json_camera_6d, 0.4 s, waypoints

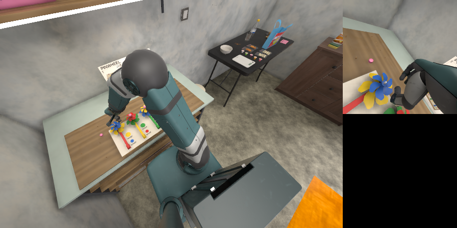R -359 34 742, 1 55 84, -86 -43 29, 11, tips 17 28 106, 17 66 108, 7 44 74. Base. Camera 752, 0 -55 -84
{"arm": {"position": [-0.359, 0.034, 0.742], "rotation": [-0.518, 0.718, -0.466, -0.855, -0.430, 0.289], "gripper": 0.011, "thumb": [0.017, 0.028, 0.106], "index": [0.017, 0.066, 0.108], "middle": [0.007, 0.044, 0.074]}, "base": [0.000, 0.000, 0.000]}

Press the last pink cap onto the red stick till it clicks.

{"arm": {"position": [-0.444, 0.089, 0.748], "rotation": [-0.397, 0.768, -0.503, -0.918, -0.333, 0.215], "gripper": 0.011, "thumb": [0.017, 0.028, 0.106], "index": [0.017, 0.066, 0.108], "middle": [0.007, 0.044, 0.074]}, "base": [0.000, 0.000, 0.000]}
